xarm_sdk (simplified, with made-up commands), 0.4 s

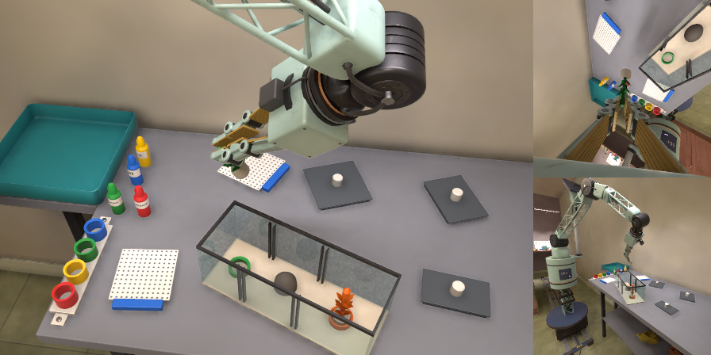R 683 392 1080, -65 25 -72, 7 -92 -39, 12. Base. Camera 830 -215 1653, -9 69 -72, 99 13 0
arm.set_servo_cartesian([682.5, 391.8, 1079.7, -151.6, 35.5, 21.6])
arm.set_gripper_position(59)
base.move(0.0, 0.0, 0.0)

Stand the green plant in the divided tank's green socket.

arm.set_servo_cartesian([703.8, 353.2, 1083.2, -160.4, 47.1, 3.2])
arm.set_gripper_position(33)
base.move(0.1, 0.0, 0.0)
